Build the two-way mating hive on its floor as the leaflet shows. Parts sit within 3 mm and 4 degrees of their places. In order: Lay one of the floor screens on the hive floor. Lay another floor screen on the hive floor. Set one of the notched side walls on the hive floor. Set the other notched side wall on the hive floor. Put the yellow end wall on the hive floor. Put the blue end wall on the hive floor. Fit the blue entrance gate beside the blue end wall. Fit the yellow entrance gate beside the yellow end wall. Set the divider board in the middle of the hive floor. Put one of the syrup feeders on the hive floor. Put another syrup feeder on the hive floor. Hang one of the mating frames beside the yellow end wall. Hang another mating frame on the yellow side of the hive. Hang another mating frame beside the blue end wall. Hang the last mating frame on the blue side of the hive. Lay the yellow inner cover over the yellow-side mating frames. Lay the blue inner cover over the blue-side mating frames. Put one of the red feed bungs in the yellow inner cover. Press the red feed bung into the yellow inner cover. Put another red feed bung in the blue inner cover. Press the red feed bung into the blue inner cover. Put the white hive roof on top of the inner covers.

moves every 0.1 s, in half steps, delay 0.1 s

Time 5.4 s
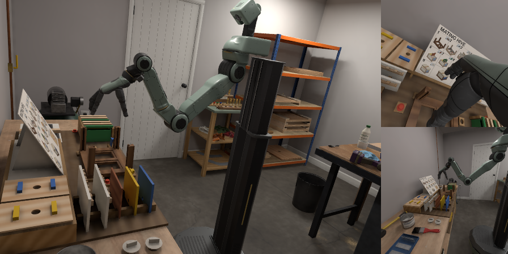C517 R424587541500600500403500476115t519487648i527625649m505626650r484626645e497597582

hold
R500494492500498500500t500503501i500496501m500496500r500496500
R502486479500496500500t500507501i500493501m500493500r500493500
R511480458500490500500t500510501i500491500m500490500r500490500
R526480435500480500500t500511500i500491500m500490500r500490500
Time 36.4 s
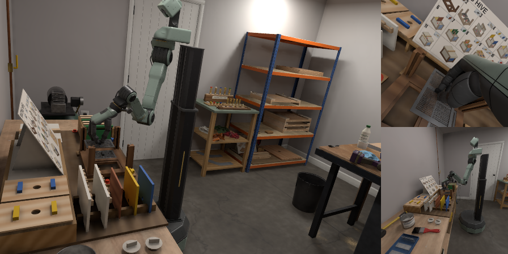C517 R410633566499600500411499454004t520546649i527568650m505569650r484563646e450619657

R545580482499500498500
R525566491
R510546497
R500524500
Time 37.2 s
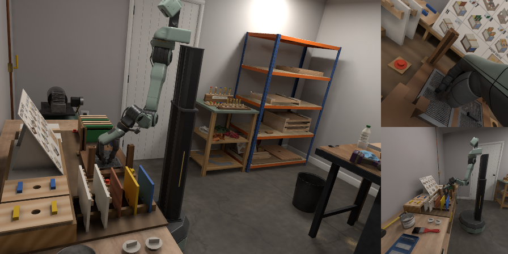C517 R420653562500600500411500454004t520546649i527568650m505569650r484563646e455622661

R502504501503498510500
R502508501
R502508501
R504506499
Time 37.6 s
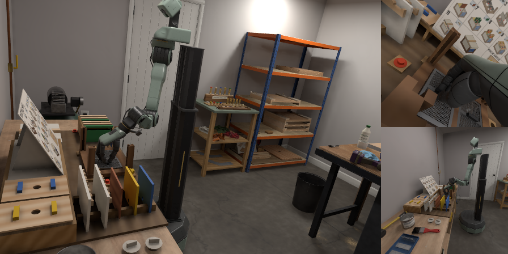C517 R420654562496600501412497454004t520546649i527568650m505569650r484563646e455622662

R506502498
R504502499498500499500
R500504500496500495500
R496506501498500492500
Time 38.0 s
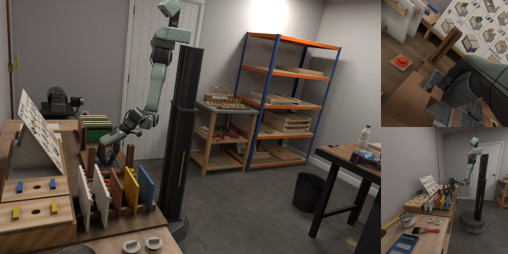C517 R421655562496600501412497454004t520546649i527568650m505569650r484563646e456622662

R497506503498500494500
hold
R498500501499500498500
hold
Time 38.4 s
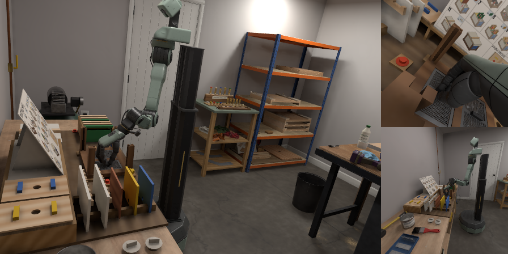C517 R421656562500600499412500453004t520546649i527568650m505569650r484563646e455623663

hold
Rt501506498i500495498m500498499
Rt500502500i500498500m500499500
Rt500499500i500501500m500501500
Rr500501500
Ri500501500m500501500r500502500
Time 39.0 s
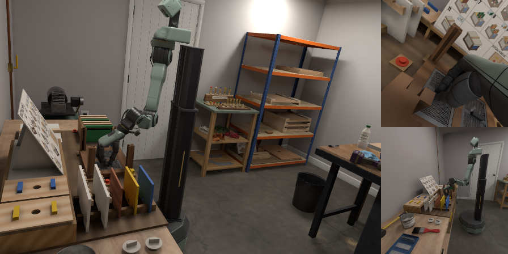C517 R421656562501600499412500453006t520544649i527569650m505570650r484563646e455623663

Rt500499500i500501500m500501500r500502500
Rt500497500i500503500m500503500r500504500
Rt500491500i500506500m500507500r500508500
Rt500489499i500506500m500507500r500509499
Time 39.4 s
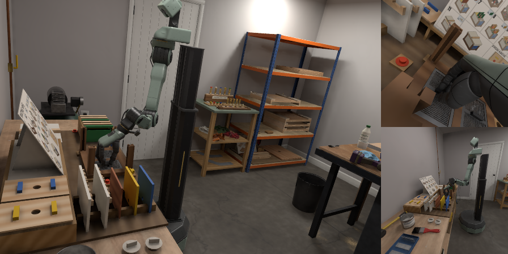C517 R421656562501600499412500453010t520542649i527572650m505572650r484567646e455623663

Rt500490499m500504500r500509500
Rt500497500
Rt500502500m500499500
hold
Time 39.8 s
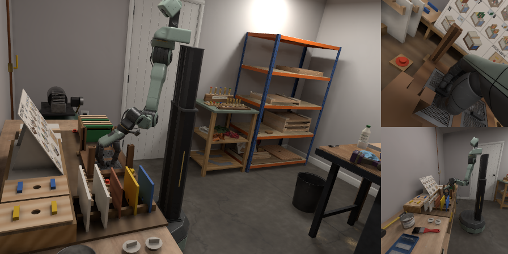C517 R421656562501600499412500453025t520533649i527576650m505577650r484577646e455623663

Rt500502500
hold
hold
R500484500500498500500
R498464501500496500500
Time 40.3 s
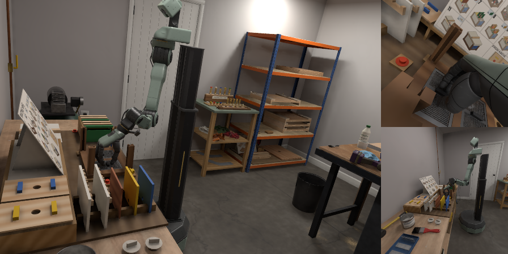C517 R421656562501600499412500453022t520535649i527577650m505576650r484577646e455623663

R492442502500486500500
R485424504501476502500
R475414507501472502500
R467410509502470499500
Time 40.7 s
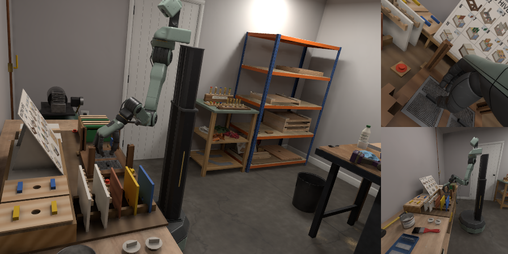C517 R418641563500600499418500442022t520535649i527577650m505576650r484577646e453622661

R461410509502468499500
R456414508500468500500
R451418509500468500500
R447422510500468500500
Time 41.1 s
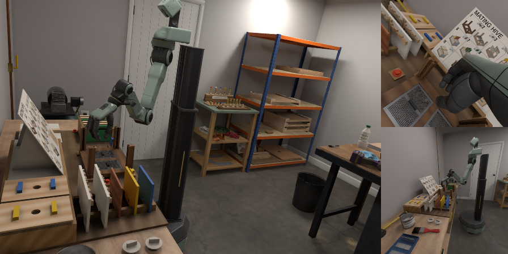C517 R409622565500600500435500424022t520535649i527577650m505576650r484577646e446619656

R443434511500470500500
R442450509500472500500
R454474504500480500500
R469496500500488500500
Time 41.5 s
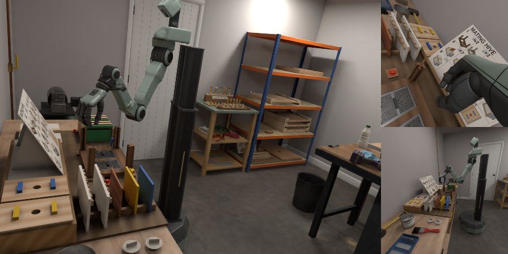C517 R397609567500600500453500412022t520535649i527577650m505576650r484577646e435613651

R485504500500494500500
hold
hold
R500498500
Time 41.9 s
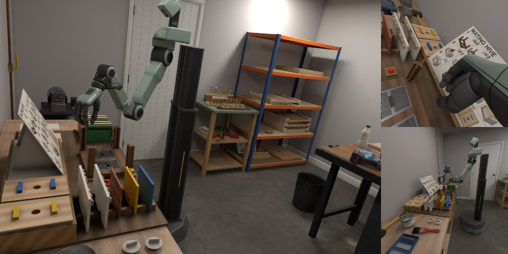C517 R394609566500600500457500410022t520535649i527577650m505576650r484577646e431612651

R500490500e500490500
R500478500e500476500
R500462500e499464498
R502450501e498456494
